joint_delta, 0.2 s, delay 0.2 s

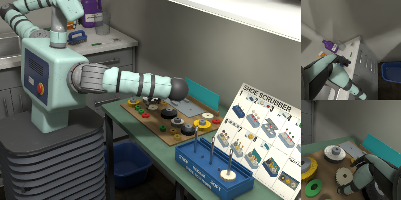R joints 77 53 -84 115 51 -66 119, 495 -67 38, -2 29 -96, 100 5 0, 43, tips 13 1 104, 13 77 105, 5 36 62. L joints 110 121 -75 126 120 -110 103, 380 452 342, 0 0 -100, -76 -64 0, 81, tips 13 10 103, 18 -89 104, 3 -90 105. Torso joints 217. Base. Camera -529 -1287 862, 57 69 -45, 78 -63 2

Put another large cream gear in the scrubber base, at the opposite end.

R489487486484469513509501t499500500i500501500m500500500 L501500501500501499500500 B500500500
